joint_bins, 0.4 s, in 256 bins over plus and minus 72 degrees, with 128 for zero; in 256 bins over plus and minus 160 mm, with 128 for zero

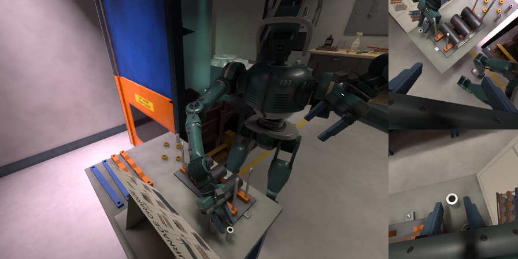R joints 74 5 -90 47 110 -48 -51, 600 81 787, 12 63 -76, 98 -19 -1, 38. L joints 65 65 -21 130 113 -100 3, 330 215 1089, 23 -47 -85, -90 -44 0, 110. Torso joints 325. Base. Camera 925 210 1369, -67 -53 -52, -61 79 -2

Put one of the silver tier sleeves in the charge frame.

124 118 130 112 129 127 120 0 128 128 128 128 128 128 128 255 128 128 128 128
